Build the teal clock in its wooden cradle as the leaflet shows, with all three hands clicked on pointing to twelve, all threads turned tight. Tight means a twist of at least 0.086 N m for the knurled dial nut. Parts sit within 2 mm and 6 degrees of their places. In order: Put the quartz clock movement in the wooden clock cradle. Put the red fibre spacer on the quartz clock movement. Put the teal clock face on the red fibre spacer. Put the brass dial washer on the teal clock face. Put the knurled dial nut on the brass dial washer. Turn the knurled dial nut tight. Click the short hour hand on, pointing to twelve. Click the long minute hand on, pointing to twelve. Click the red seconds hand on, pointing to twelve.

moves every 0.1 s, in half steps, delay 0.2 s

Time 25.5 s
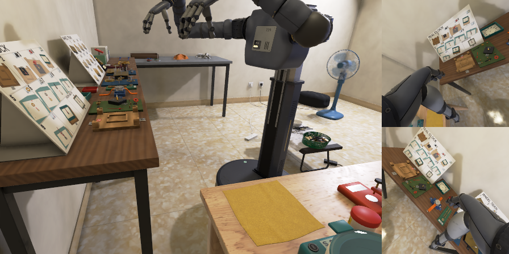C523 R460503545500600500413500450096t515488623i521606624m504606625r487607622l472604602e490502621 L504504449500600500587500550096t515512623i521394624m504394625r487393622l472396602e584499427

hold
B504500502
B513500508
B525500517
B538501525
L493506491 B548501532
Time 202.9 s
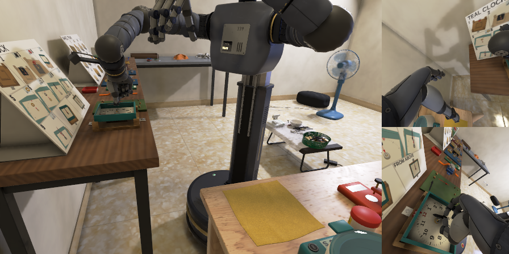C523 R436564437500600501488499599000t516535606i519556608m507545563r490543556l478542551e452494486 L489504385500600500569500572096t515512623i521394624m504394625r487393622l472396602e572499386

Rt502504498i500496498
Rm500500501
Rl501499503
hold
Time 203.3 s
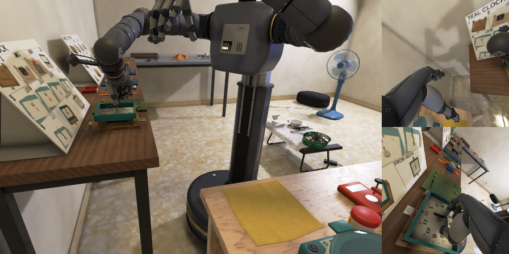C523 R436564437500600500488500599001t517534607i519556608m507545563r490543556l478542551e453495486 L489504385500600500569500572096t515512623i521394624m504394625r487393622l472396602e572499386

hold
Rl501499502
hold
hold
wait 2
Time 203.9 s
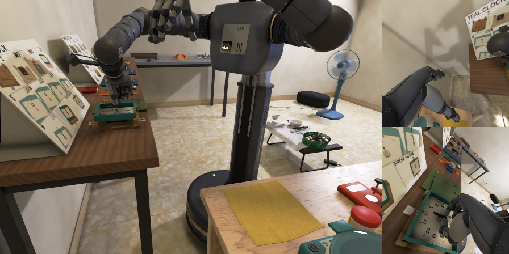C523 R436564437500600500488500599001t518534607i519556608m507545563r490543556l479540554e453495486 L489504385500600500569500572096t515512623i521394624m504394625r487393622l472396602e572499386

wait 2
R500506500500498500500
R500510502500496500500
R500512502
R500512500
R500512500
R500510500
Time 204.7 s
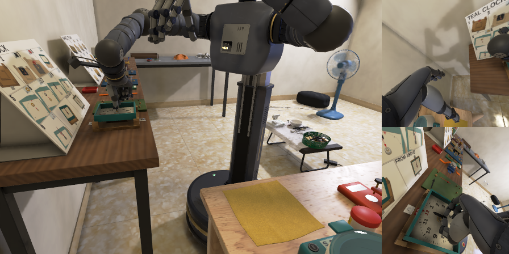C523 R436566437500600500487500599001t518534607i519556608m507545563r490543556l479540554e453496486 L489504385500600500569500572096t515512623i521394624m504394625r487393622l472396602e572499386

R500506500
hold
hold
R500506500
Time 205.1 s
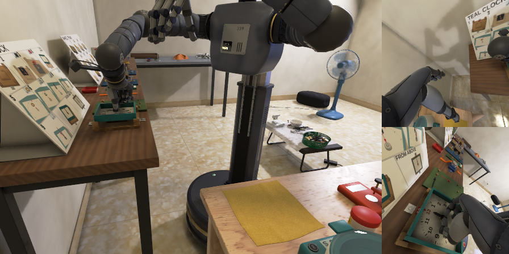C523 R436568437500600500487500599001t518534606i519556608m507545563r490543556l479540554e453497486 L489504385500600500569500572096t515512623i521394624m504394625r487393622l472396602e572499386

R500510500
R500512500l500499501
R500514500
R500516500
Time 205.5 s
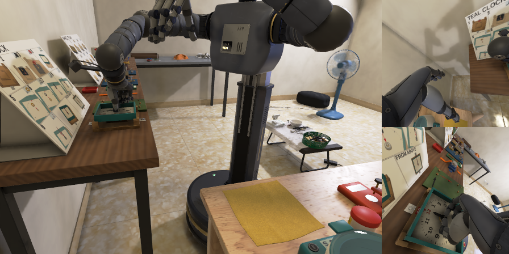C523 R436568437500600500487500599001t518534606i519556608m507545563r490543556l479540554e453497485 L489504385500600500569500572096t515512623i521394624m504394625r487393622l472396602e572499386

R500518500502500500500l501499501
hold
Rl501499501
R500510500
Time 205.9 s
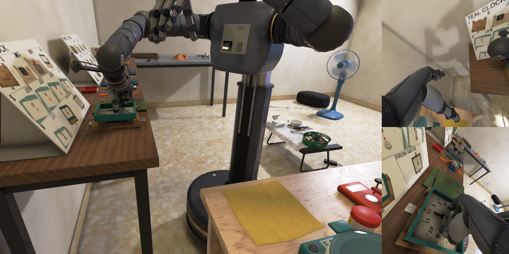C523 R436569437499600500487500599001t518535605i519556607m507545563r490543556l479538556e453498485 L489504385500600500569500572096t515512623i521394624m504394625r487393622l472396602e572499386

R500506500
R500502500
R500498500
Rl501499501
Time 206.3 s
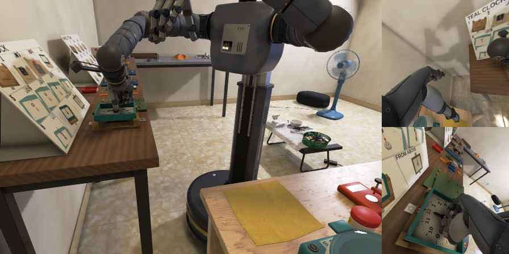C523 R436569437499600500487500599001t518535606i519556607m507545563r490543556l479538556e453498485 L489504385500600500569500572096t515512623i521394624m504394625r487393622l472396602e572499386

hold
Rl501499501
Rl501499502
Rt501503499i501497499l501500501
Rt500501500i500499500l500501500
Rt500499500i500501500l500501499
Rt500498500i500502500
Rt500496500i499504500
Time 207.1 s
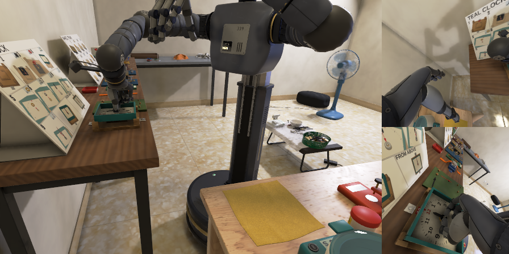C523 R436568437500600500487500599001t518534607i519556608m507545563r490543556l479537558e453497485 L489504385500600500569500572096t515512623i521394624m504394625r487393622l472396602e572499386

Rt500494501i499508500m500500502r500499502
Rt500497500m500499505l500501501
Rm500499507r500498506
R500496502i500501500m500499507r500499504
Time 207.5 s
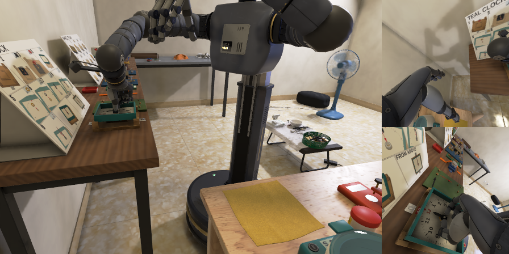C523 R436568437500600500487500599010t518529607i518563608m507544566r490542557l479537558e453497485 L489504385500600500569500572096t515512623i521394624m504394625r487393622l472396602e572499386

R500482502m500500505l500501501
R498468502500498500500r500500502
R498470504500486500500m500500502
R493478507500472500500r500500502
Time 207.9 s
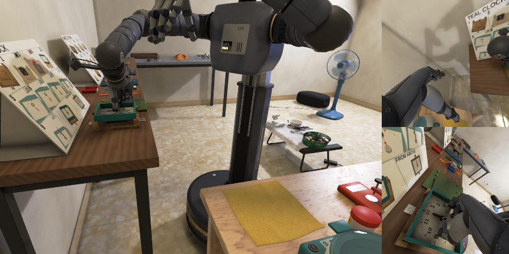C523 R435566437500600500487500599009t518529607i518564608m507544573r490541561l478538559e453496486 L489504385500600500569500572096t515512623i521394624m504394625r487393622l472396602e572499386

R489486513500464500500r500500502
R485490517500462500500r500500502
R482494525500462500500r500500502
R480496526500462500500
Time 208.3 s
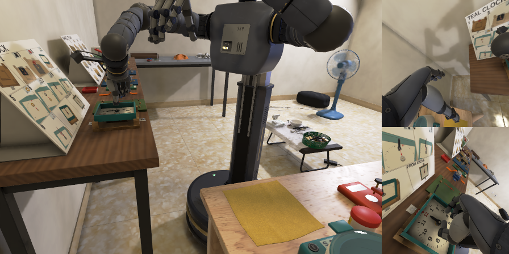C523 R434562439500600500466500594009t518529607i518564608m507543574r490541564l478538559e450491489 L489504385500600500569500572096t515512623i521394624m504394625r487393622l472396602e572499386

R478498526500462500500
R480500524500464500500
R480498522500464500500
R480498522500462500500
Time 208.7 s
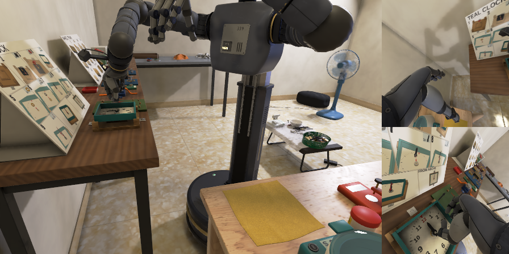C523 R429561445500600500438500579009t518529607i518564608m507543574r490541566l478538559e443485499 L489504385500600500569500572096t515512623i521394624m504394625r487393622l472396602e572499386

R480500524500462500500
R480500524500462500500
R480500524500462500500
R480500524500462500500e484482545
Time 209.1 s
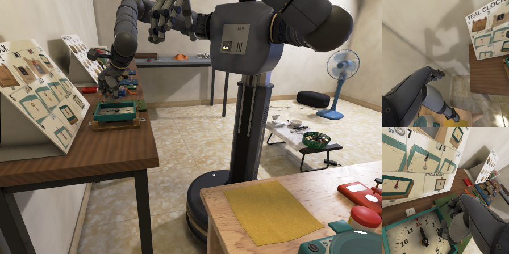C523 R425561449500600500421500561009t518529607i518564608m507543574r490541566l478538559e439482506 L489504385500600500569500572096t515512623i521394624m504394625r487393622l472396602e572499386

R480500526500462500500e486480547
R478498526500464500500e486484551
R478502528500464500500e481502559
R478504528500462500500e478516566
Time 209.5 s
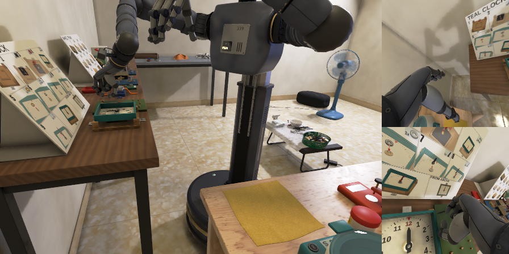C523 R419561456500600500405500533009t518529607i518564608m507543574r490541566l478538559e435477519 L489504385500600500569500572096t515512623i521394624m504394625r487393622l472396602e572499386

R478506526500462500500e482514565
R480506524500462500500e487510561
R482504521500462500500e486522565
R484506519500462500500e488528565
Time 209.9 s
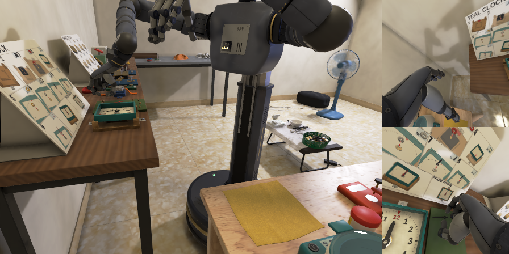C523 R415562461500600500400500504009t518529607i518564608m507543574r490541566l478538559e431480533 L489504385500600500569500572096t515512623i521394624m504394625r487393622l472396602e572499386

R484510519498464500500e495514556
R487510517498464500500e498508550
R489510513500462500500e498516550
R491512511500462500500e500524552
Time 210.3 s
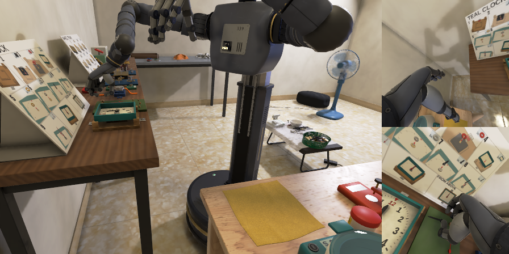C523 R412564465500600500402500480009t518529607i518564608m507543574r490541566l478538559e429483543 L489504385500600500569500572096t515512623i521394624m504394625r487393622l472396602e572499386

R493516511500462500500e500526544
R493514507498462500500
R494516505498462500500
R496520506500464500500l500501500
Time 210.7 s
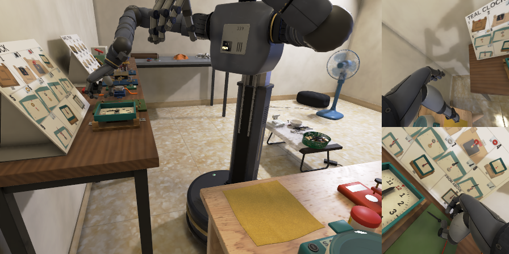C523 R410566467500600500412500453009t518529607i518564608m507543574r490541566l478538559e429487553 L489504385500600500569500572096t515512623i521394624m504394625r487393622l472396602e572499386

R498518504500470500500
R500518502500476500500e502520520
R500512502498486500500e501522512
hold
